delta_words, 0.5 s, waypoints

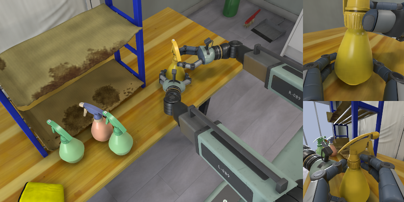R 99 744 794, -97 1 -23, -23 -4 97, 31, tips 0 -25 146, 12 23 147, -12 25 147. L 89 831 794, 11 34 94, 99 0 -12, 74, tips 0 48 145, 12 -44 146, -12 -43 146. Camera 874, -1 79 62, 100 2 0

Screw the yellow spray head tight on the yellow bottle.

R right 3 away 1 open 9t500494500i500506500m500503500 L right 0 tipaway 0 close 15t500487499i500510499m500509499
